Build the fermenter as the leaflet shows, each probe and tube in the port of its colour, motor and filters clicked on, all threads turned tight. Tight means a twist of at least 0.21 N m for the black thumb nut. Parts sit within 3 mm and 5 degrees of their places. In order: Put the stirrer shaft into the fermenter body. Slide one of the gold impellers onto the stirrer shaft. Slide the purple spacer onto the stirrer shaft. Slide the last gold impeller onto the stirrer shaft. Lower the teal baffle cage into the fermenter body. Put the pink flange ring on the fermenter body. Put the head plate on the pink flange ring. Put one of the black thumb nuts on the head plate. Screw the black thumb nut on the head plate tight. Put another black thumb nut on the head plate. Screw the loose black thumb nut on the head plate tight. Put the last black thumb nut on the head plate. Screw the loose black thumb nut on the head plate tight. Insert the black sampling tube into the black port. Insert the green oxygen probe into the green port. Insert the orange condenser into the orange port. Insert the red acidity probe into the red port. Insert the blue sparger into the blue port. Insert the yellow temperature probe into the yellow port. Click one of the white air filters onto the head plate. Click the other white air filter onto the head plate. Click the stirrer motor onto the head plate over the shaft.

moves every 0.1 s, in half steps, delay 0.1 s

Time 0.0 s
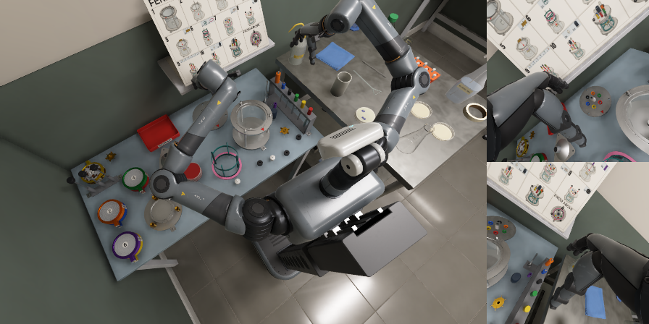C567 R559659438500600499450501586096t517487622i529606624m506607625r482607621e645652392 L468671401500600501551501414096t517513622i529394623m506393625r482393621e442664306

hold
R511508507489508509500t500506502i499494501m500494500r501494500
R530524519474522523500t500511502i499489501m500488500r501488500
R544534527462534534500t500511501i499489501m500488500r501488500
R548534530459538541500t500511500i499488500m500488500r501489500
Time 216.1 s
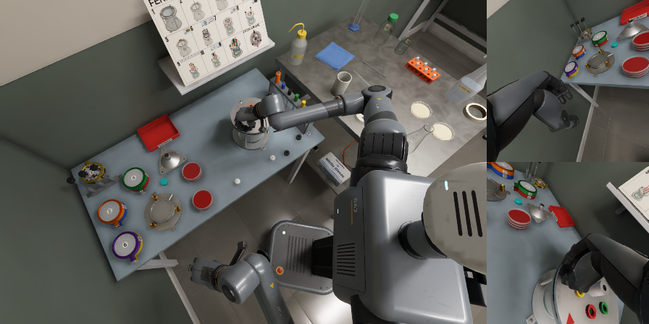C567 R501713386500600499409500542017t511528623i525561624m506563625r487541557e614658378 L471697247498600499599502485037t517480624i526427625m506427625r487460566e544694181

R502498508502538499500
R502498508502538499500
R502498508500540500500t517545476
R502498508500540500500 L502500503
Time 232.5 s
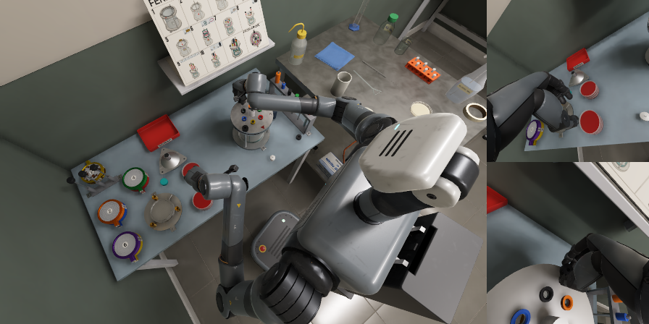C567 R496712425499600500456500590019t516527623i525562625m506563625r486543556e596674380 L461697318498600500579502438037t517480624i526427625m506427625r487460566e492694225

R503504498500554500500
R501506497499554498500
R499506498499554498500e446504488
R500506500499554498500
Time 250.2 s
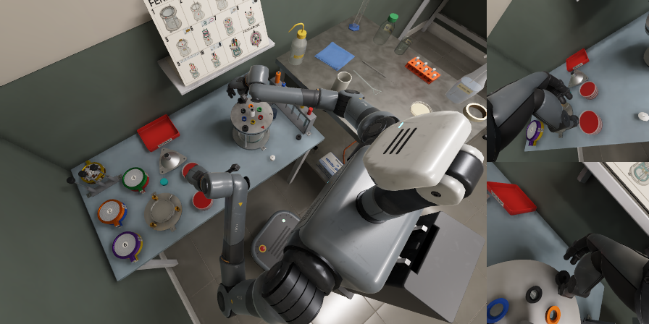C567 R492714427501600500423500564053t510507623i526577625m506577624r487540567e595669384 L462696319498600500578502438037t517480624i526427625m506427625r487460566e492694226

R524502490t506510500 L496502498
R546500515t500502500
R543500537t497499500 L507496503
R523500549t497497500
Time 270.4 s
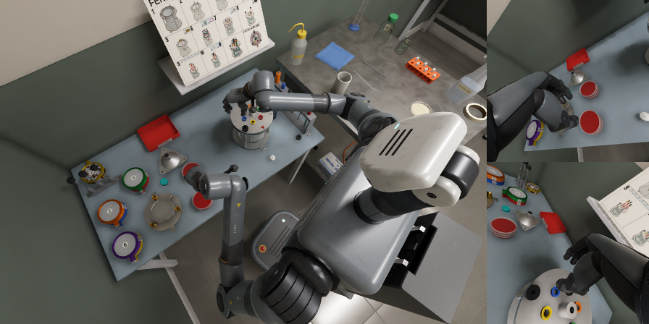C567 R492698396500600500406500534044t517516624i526577625m506577625r487540566e602671382 L461697319498600500579502438037t517480624i526427625m506427625r487460566e492694225

R499486456500464500500
R494480459500466500500
R492478463500470500500
R495486480499482498500
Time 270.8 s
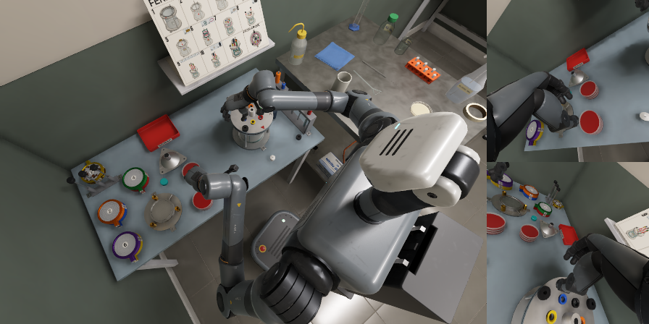C567 R491695386500600501400500507044t517516624i526577625m506577625r487540566e602669383 L461697319498600500579502438037t517480624i526427625m506427625r487460566e492694225

hold
R500500500498500501500
hold
hold
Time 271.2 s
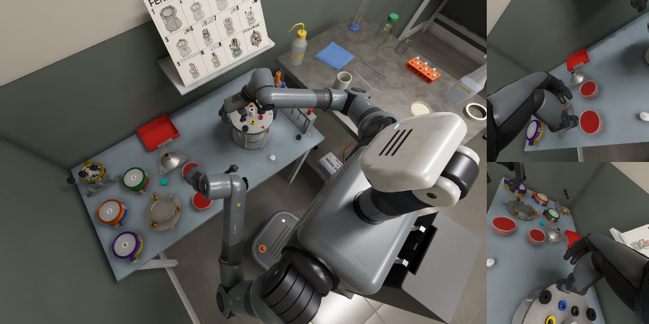C567 R491693384500600500400500499044t517516624i526577625m506577625r487540566e601668384 L461697319498600500579502438037t517480624i526427625m506427625r487460566e492694225

R500498500
hold
R498500501
R497500499
hold
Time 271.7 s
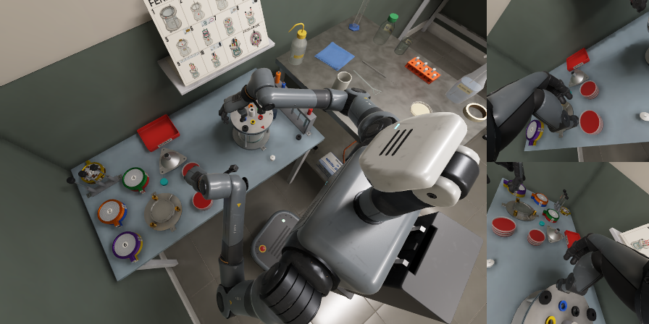C567 R490693384500600500400500499044t517516624i526577625m506577625r487540566e601668384 L461697319498600500579502438037t517480624i526427625m506427625r487460566e492694225

hold
hold
B499500504
B496500514
B491500529
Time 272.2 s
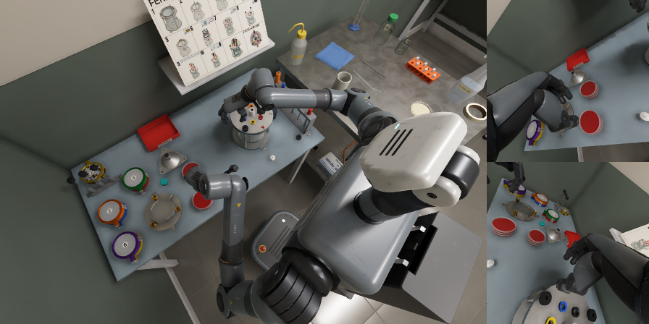C567 R490693383500600500400500499044t517516624i526577625m506577625r487540566e601668384 L461697318498600500579502438037t517480624i526427625m506427625r487460566e492694225

R500498496 B486499544
L500498493 B482499556
B480499565
R501498497 B478499570
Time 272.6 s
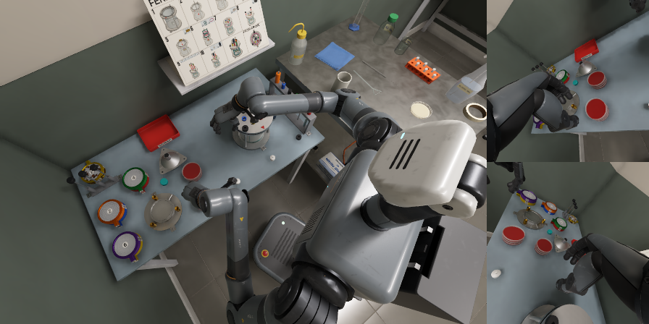C567 R481693369500600500401500487044t517516624i526577625m506577625r487540566e591668383 L460697301498600500586501448037t517480624i526427625m506427625r487460566e502694212

R500500500 B477498574
R500500500 B477498573
B478498569
B480499561
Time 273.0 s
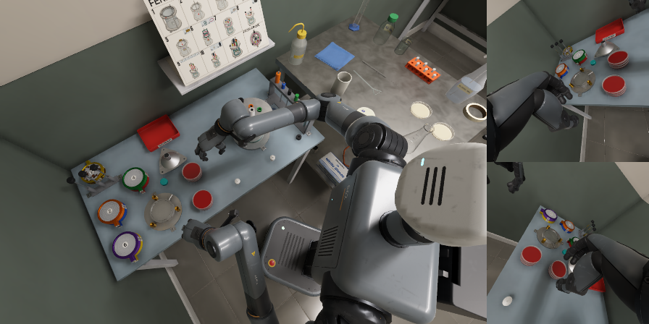C567 R469693341500600500406500466044t517516624i526577625m506577625r487540566e574668379 L464697270498600499595502468037t517480624i526427625m506427625r487460566e524694193

R501500502 B484499551
B487499540
R499502505 B491499526
B496499511
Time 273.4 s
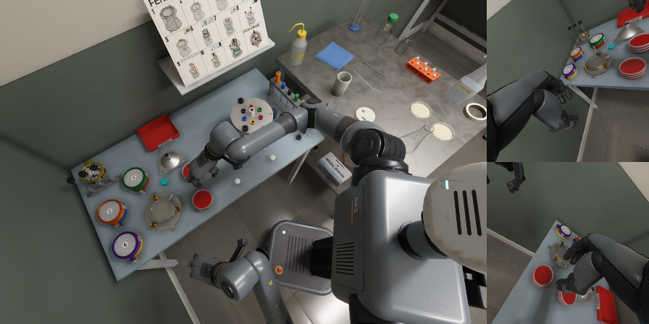C567 R465693318500600500413500451044t517516624i526577625m506577625r487540566e562668373 L472697247498600499599502484037t517480624i526427625m506427625r487460566e543694181

R500500504 L500500504
hold
hold
L500500500
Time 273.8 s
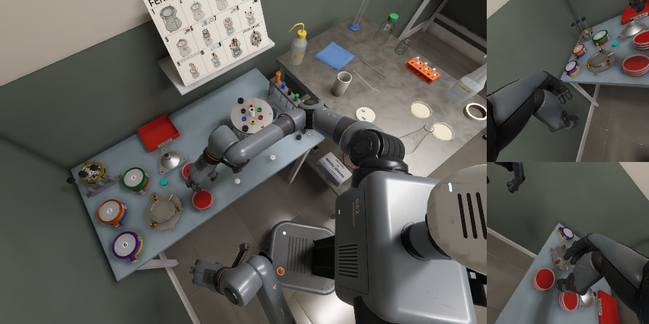C567 R465693316500600500414500450044t517516624i526577625m506577625r487540566e561668372 L473697246498600499599502486037t517480624i526427625m506427625r487460566e546694180

hold
hold
hold
hold
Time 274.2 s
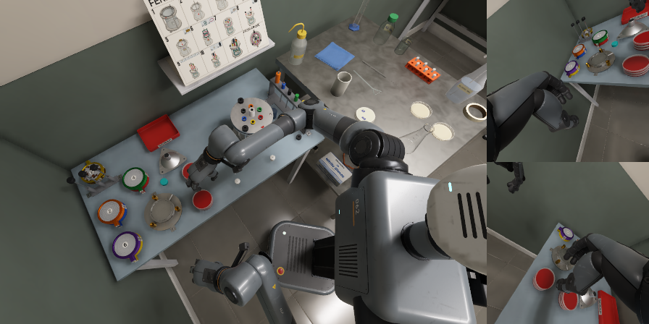C567 R465693316500600500414500450044t517516624i526577625m506577625r487540566e561668372 L473697246498600499599502486037t517480624i526427625m506427625r487460566e546694180

R516508516500492500500
R536518532500482500500
R554526547500474500500
R565532559500468500500
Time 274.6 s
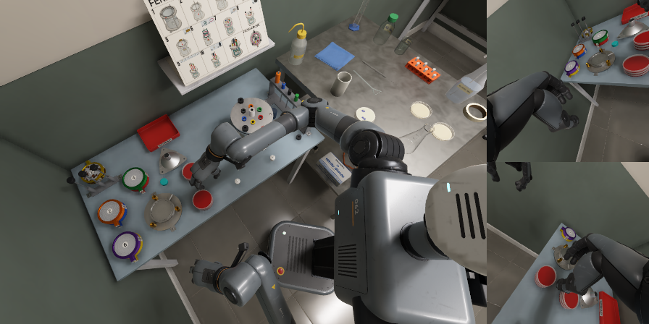C567 R467694318500600500416500446044t517516624i526577625m506577625r487540566e566667374 L472697245498600499599502486037t517480624i526427625m506427625r487460566e546694180

R570536563500464500500
R570538563500462500500
R569538561502462499500
R568538560502464499500
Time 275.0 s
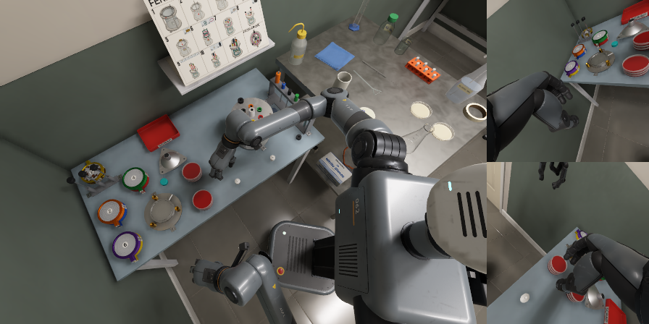C567 R482702331499600500432499427044t517516624i526577625m506577625r487540566e582662381 L473697246498600499599502486037t517480624i526427625m506427625r487460566e546694180

R567540558501464497500
R569538557501462497500
R568538555502462499500
R568538552502464499500
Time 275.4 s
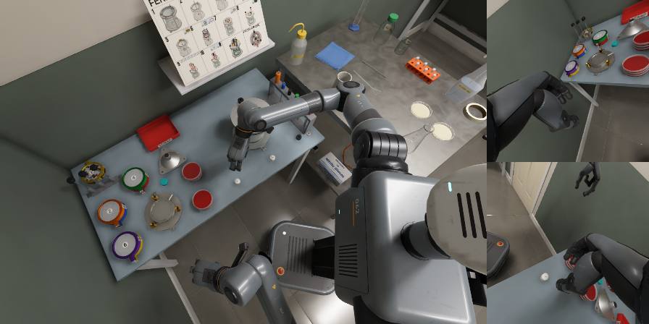C567 R499711346499600500459500409044t517516624i526577625m506577625r487540566e593657383 L473697246498600499599502486037t517480624i526427625m506427625r487460566e546694180

R569536550501464497500
R567532546501462497500
R567532542502462499500
R567530539502464499500
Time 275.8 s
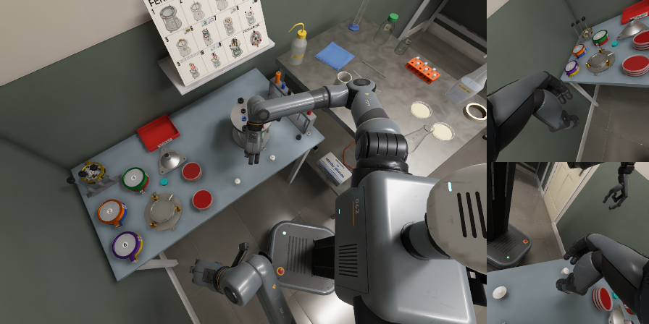C567 R514719356500600500486500401044t517516624i526577625m506577625r487540566e601654383 L473697246498600499599502486037t517480624i526427625m506427625r487460566e546694180

R567526534501464497500
R565522531501462497500
R564520529502462499500
R563518528502464499500
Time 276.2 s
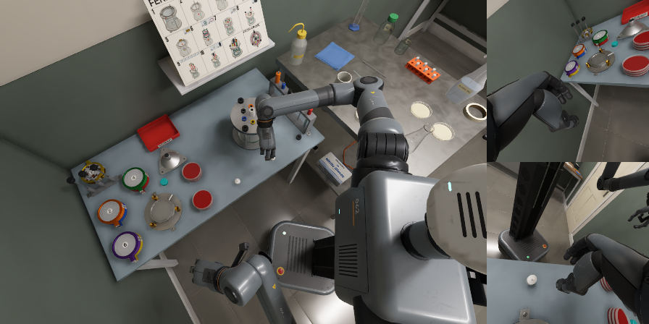C567 R529724364500600500514500401044t517516624i526577625m506577625r487540566e606652382 L473697246498600499599502486037t517480624i526427625m506427625r487460566e546694180

R563518528502464499500
R562520530500462500500
R561522536500462500500
R559526540502464499500
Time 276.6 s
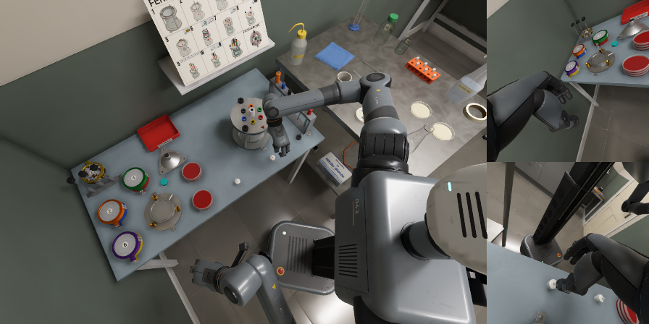C567 R543729371499600500541500409044t517516624i526577625m506577625r487540566e610648382 L473697246498600499599502486037t517480624i526427625m506427625r487460566e546694180

R558532547502464499500
R557538552502464499500
R555542558502462499500
R553544562502464499500
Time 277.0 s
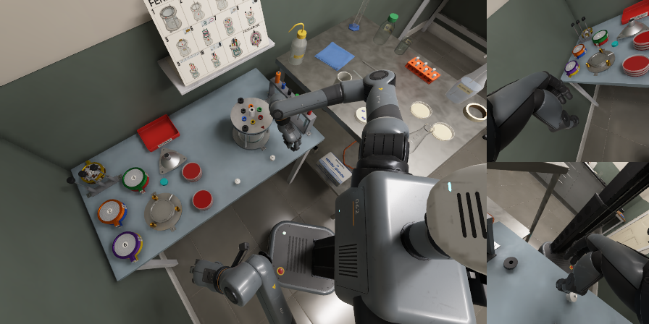C567 R554734379499600500562500421044t517516624i526577625m506577625r487540566e612646382 L473697246498600499599502486037t517480624i526427625m506427625r487460566e546694180

R551546563502464499500
R548546560502466499500
R536538548500474500500
R523526535500482500500
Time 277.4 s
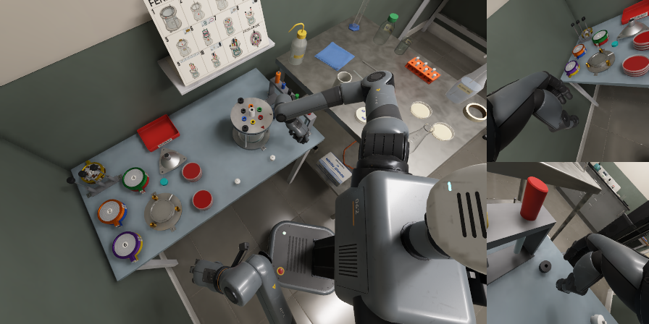C567 R568746394500600500583500444044t517516624i526577625m506577625r487540566e612647382 L473697246498600499599502486037t517480624i526427625m506427625r487460566e546694180

R512512516503490501500
hold
R500500500
hold
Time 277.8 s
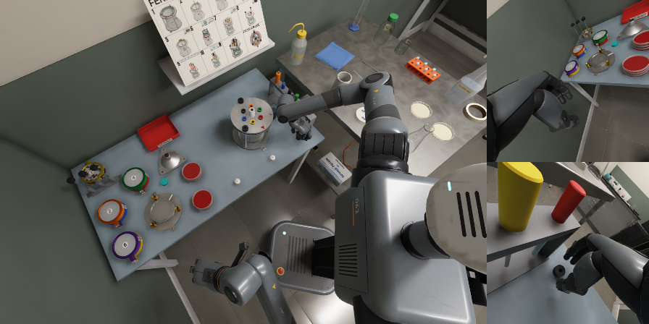C567 R571749399500600500587500451044t517516624i526577625m506577625r487540566e612648382 L473697246498600499599502486037t517480624i526427625m506427625r487460566e546694180

hold
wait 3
R502500499
hold
hold
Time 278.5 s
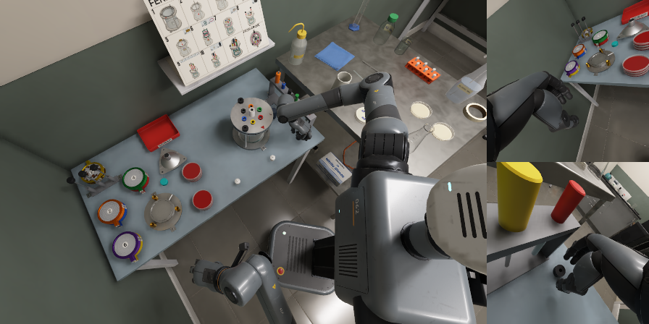C567 R571749399500600500587500451044t517516624i526577625m506577625r487540566e612648382 L473697246498600499599502486037t517480624i526427625m506427625r487460566e546694180

hold
R503514498
R506528499
R504534500
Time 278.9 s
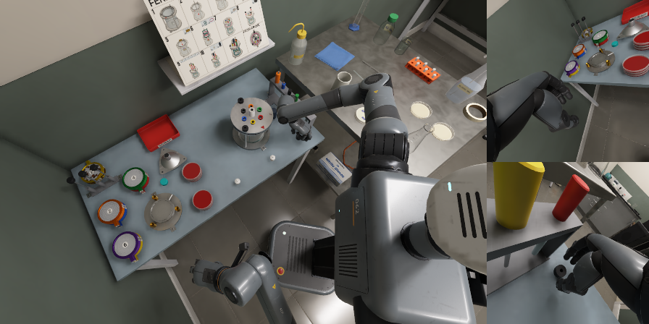C567 R572752399500600500587500451044t517516624i526577625m506577625r487540566e612649381 L473697246498600499599502486037t517480624i526427625m506427625r487460566e546694180

R500530500
R502520499
R500506500500500500500
hold
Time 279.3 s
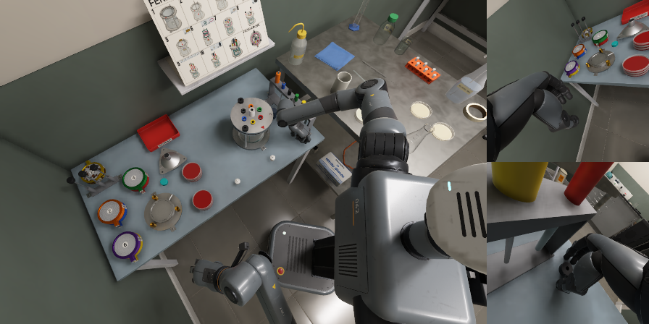C567 R572757399500600500587500451044t517516624i526577625m506577625r487540566e610654380 L473697246498600499599502486037t517480624i526427625m506427625r487460566e546694180

Rt500504500i500497500m500497500
Rt500506500i499495500m500495500
Ri499495500m500495500
Rt500505500i499494500m500495500
Rt500504500i499494500m500495500
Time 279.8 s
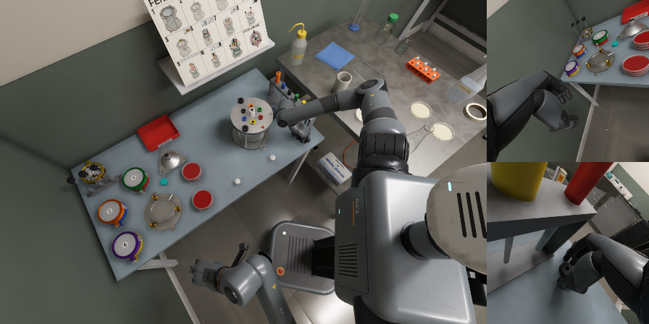C567 R572757399500600500587500451035t517521624i526573625m506573625r487540566e610654380 L473697246498600499599502486037t517480624i526427625m506427625r487460566e546694180

Rt500504500i499494500m500495500
Rt499504500i499494500m500495500
Rt499504500i499494500m500495500
Rt500499500i500498500m500495500
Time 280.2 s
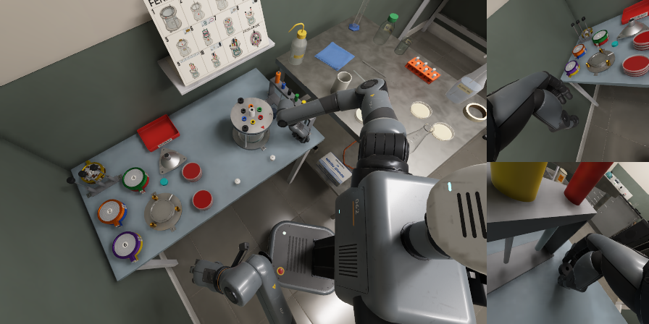C567 R572757399500600500587500451026t517525624i525567625m506568625r487540566e610654380 L473697246498600499599502486037t517480624i526427625m506427625r487460566e546694180

Rt500499500m500495500
Ri500500499m500495500
Rm500495500
Rt501506499i500496499m500499499
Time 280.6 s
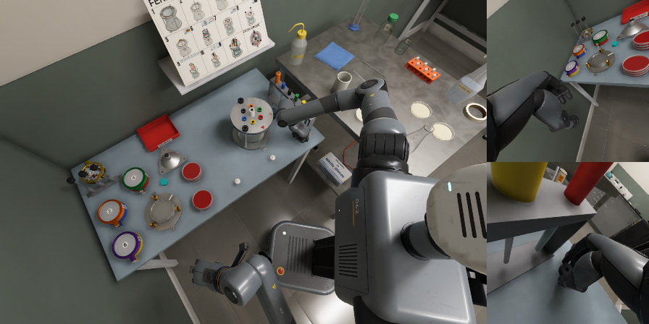C567 R572757399500600500587500451023t516524624i525565625m506562625r487540566e610654380 L473697246498600499599502486037t517480624i526427625m506427625r487460566e546694180

Rt501513497i499493499m500497498r500501498
Rt502520495i499490498m500494497r500500497
Rt501516496i499492498m500494497
Rt501514497r500500497
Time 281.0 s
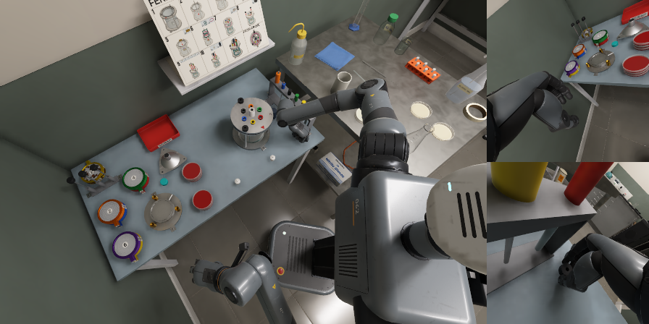C567 R572757399500600500587500451020t517526624i525564625m506561624r487540565e610654380 L473697246498600499599502486037t517480624i526427625m506427625r487460566e546694180

Rr500500497
hold
Rr500500497
hold
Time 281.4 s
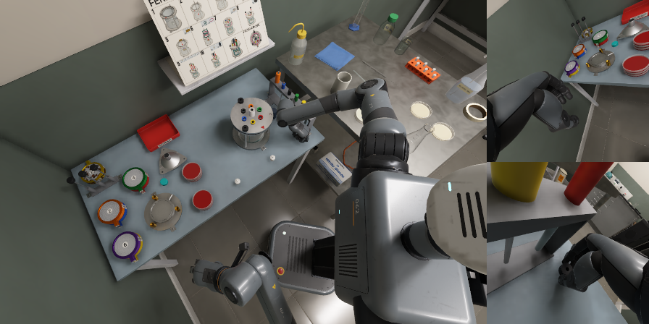C567 R572757399500600500587500451020t516526624i525563625m506561624r487540561e610654380 L473697246498600499599502486037t517480624i526427625m506427625r487460566e546694180

hold
Rr500501498e484480512
Re469458523
Re463452524
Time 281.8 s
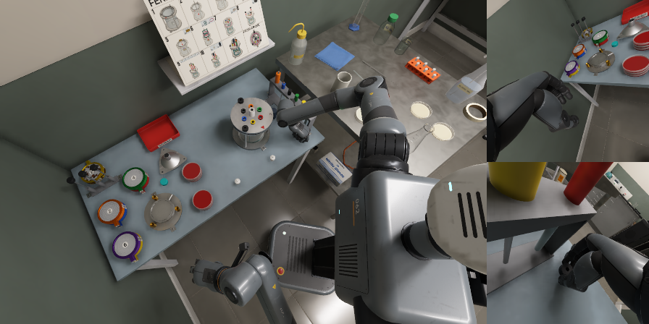C567 R572757399500600500587500451020t516526624i525563625m506561624r487541559e609652381 L473697246498600499599502486037t517480624i526427625m506427625r487460566e546694180

Rr500501498e463458520
Re463464515
R499500498e465468512
Re468474510
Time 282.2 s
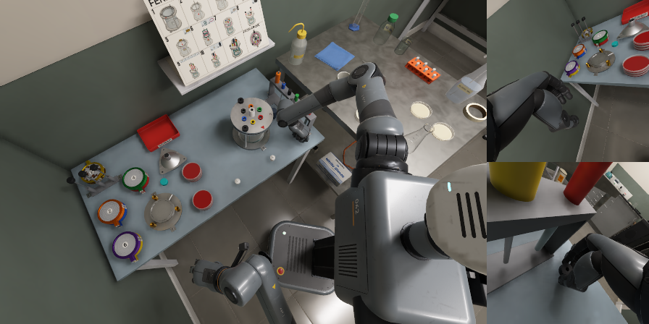C567 R572757399500600500587500451020t516526624i525563625m506561624r487542557e601642386 L473697246498600499599502486037t517480624i526427625m506427625r487460566e546694180

Re466476509
Re471476506
Re473484505
Re470482504
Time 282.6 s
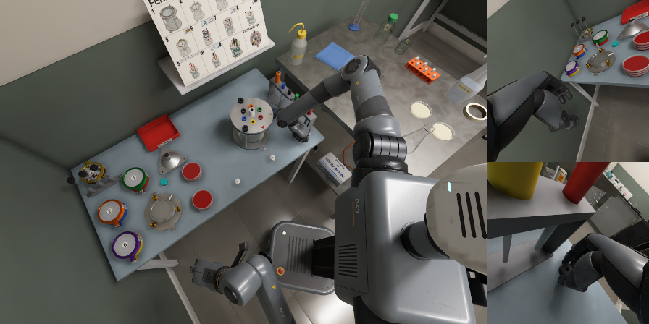C567 R572757399500600500587500451020t516526624i525563625m506561624r487542556e594636387 L473697246498600499599502486037t517480624i526427625m506427625r487460566e546694180

Re472482503
Re473484502
Re473490502
hold
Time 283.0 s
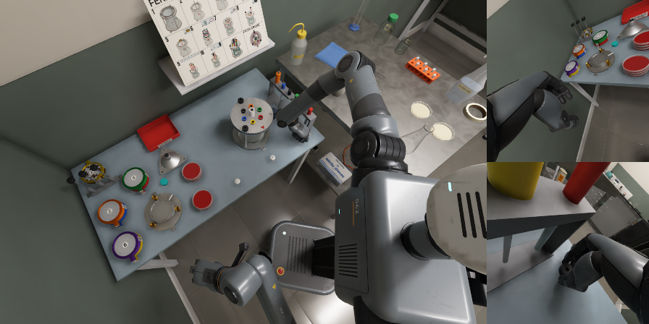C567 R572757399500600500587500451020t516526624i525563625m506561624r487542556e588633388 L473697246498600499599502486037t517480624i526427625m506427625r487460566e546694180

hold
hold
hold
R495482496
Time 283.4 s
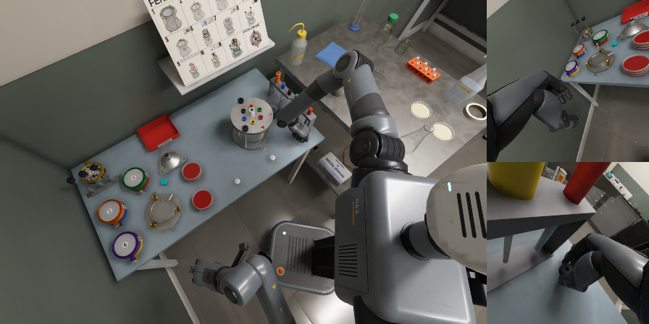C567 R572757399500600500587500451020t516526624i525563625m506561624r487542556e586632388 L473697246498600499599502486037t517480624i526427625m506427625r487460566e546694180

R488460488
R474444476t502514496m500495498r500501500
R459436462
R446432453t502515496i499491497
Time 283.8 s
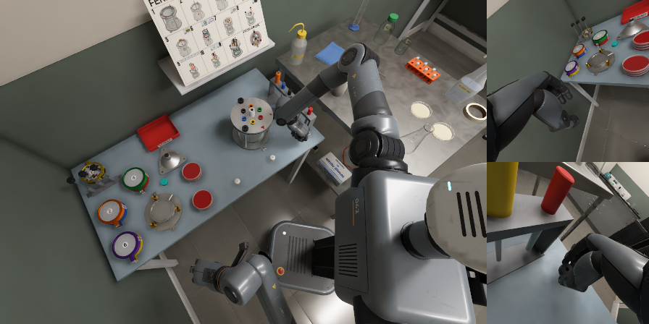C567 R568747395500600501587500451019t516526624i525563625m506561624r486543556e588626388 L473697246498600499599502486037t517480624i526427625m506427625r487460566e546694180

R437432449497500499500t502517496i499490497m500494498
R432436445t502519495i499489497m500493498
R431440443t502520494i499489496m500492497
R431442439
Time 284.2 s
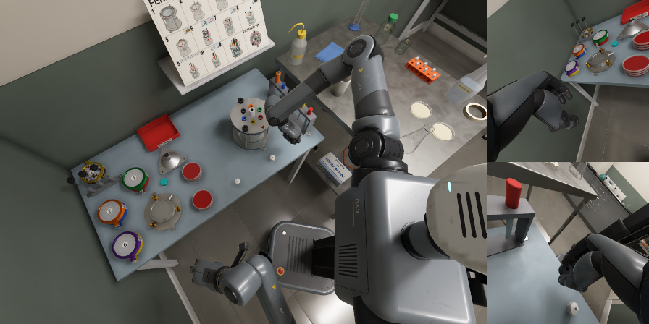C567 R556734385500600500587500451019t517527623i525563625m506561624r486543556e588619388 L473697246498600499599502486037t517480624i526427625m506427625r487460566e546694180

R433444435500500500500
R437448433
R441452433
R451462445
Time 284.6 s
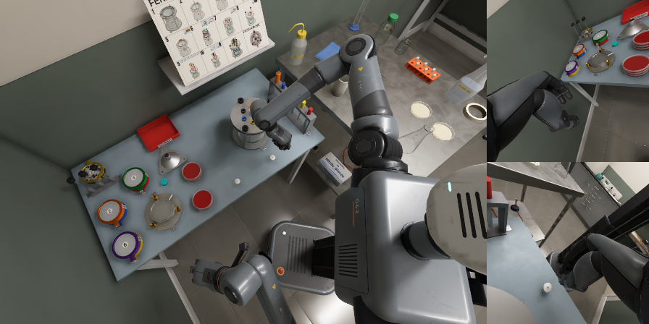C567 R539721369500600500587500451019t516527623i525563625m506561625r486543556e585619388 L473697246498600499599502486037t517480624i526427625m506427625r487460566e546694180

R460472461t502516496i499490497m500493497e477506500
R477486481t502514497m500494498e478502499
R492496495t502513497i499491498m500495498
hold
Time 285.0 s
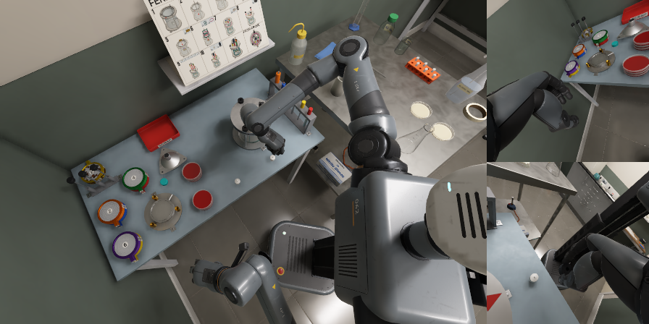C567 R532716362500600500587500451019t516526624i525563625m506561625r486543556e580620388 L472697246498600499599502486037t517480624i526427625m506427625r487460566e546694180

hold
hold
hold
B501500496
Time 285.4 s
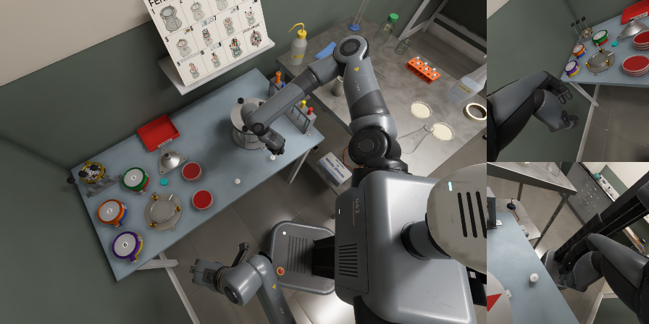C567 R532716362500600500587500451020t517526624i525563625m506561625r486543556e580620388 L473697246498600499599502486037t517480624i526427625m506427625r487460566e546694180

B504500486
B509500472
B514500459
L497500507 B517499451
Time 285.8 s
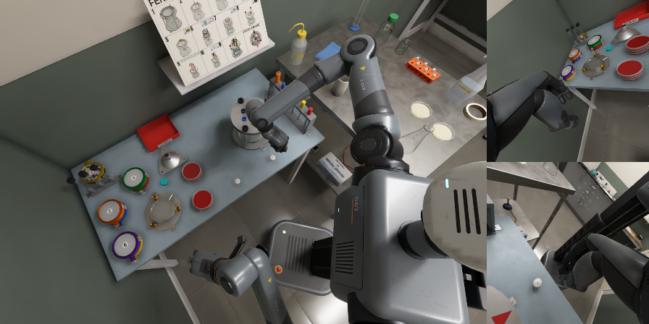C567 R537715367500600500584500445020t517526624i525563625m506561625r486543556e585620389 L470696254498600500598502479037t517480624i526427625m506427625r487460566e540694183

R499502503 B520499444
B521499439
R503500501 B522499437
B522499436
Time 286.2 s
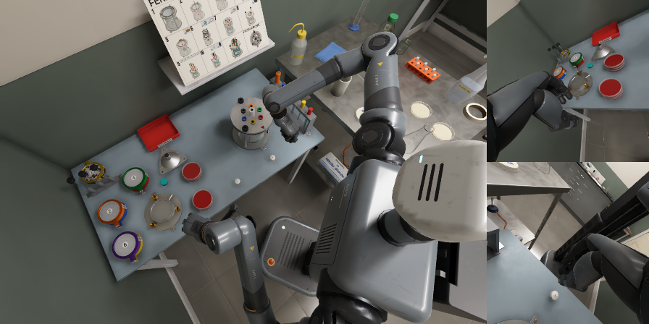C567 R551716379500600500571500430020t517526624i525563625m506561625r486543556e601620391 L462697282498600500592502460037t517480624i526427625m506427625r487460566e519694198

B520499439
B518499445
L502500499 B515500454
B511500464
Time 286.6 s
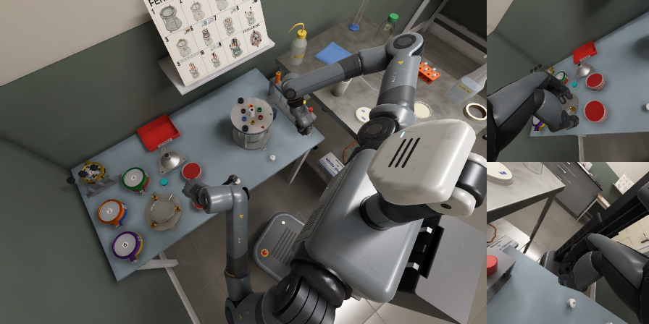C567 R567716388500600500556500417020t517526624i525563625m506561625r486543556e619620389 L461697310498600500582501443037t517480624i526427625m506427625r487460566e499694217

R498498497 B507500477
B503500489
L500500496
R499498498
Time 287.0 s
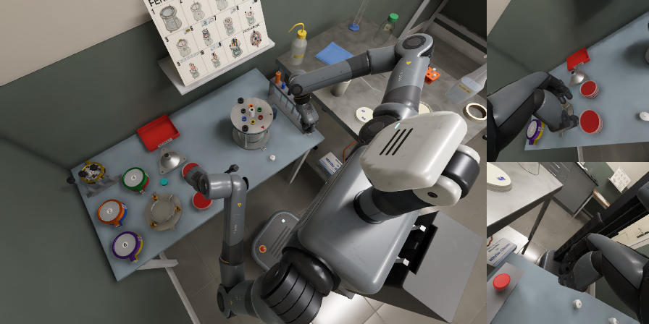C567 R571716390500600500552500414020t517526624i525563625m506561625r486543556e625620388 L461697318498600500579501439037t517480624i526427625m506427625r487460566e493694225

hold
hold
hold
hold
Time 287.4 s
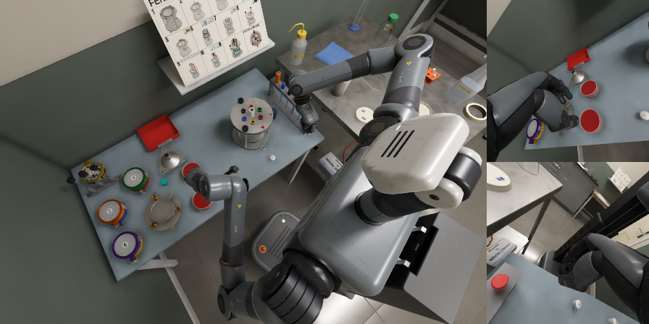C567 R571716390500600500552500414020t517526624i525563625m506561625r486543556e625620388 L461697317498600500579502439037t517480624i526427625m506427625r487460566e493694225

hold
hold
hold
R481496511500496500500
